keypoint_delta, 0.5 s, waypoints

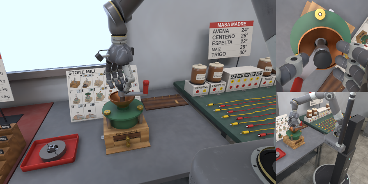R -80 259 602, -4 100 3, -61 -5 79, 49, tips 0 -37 176, 30 34 178, 0 36 178, -30 35 178. Base. Camera 533, -1 44 90, 100 3 0

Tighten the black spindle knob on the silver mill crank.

R488498504538497542475502442t500499500i500500500m500501500r500501500 B500500500
